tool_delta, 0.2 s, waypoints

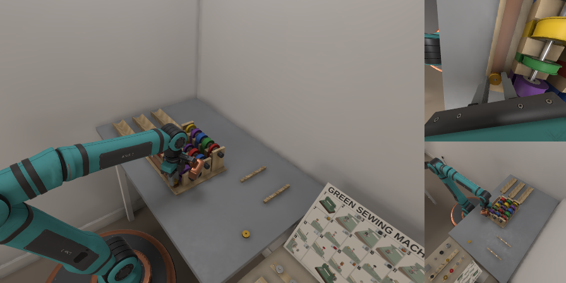R -112 771 732, -1 100 0, 45 0 90, 27. Camera 811, 4 61 79, 100 -6 0

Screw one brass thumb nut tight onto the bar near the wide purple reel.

R500500501500500572490
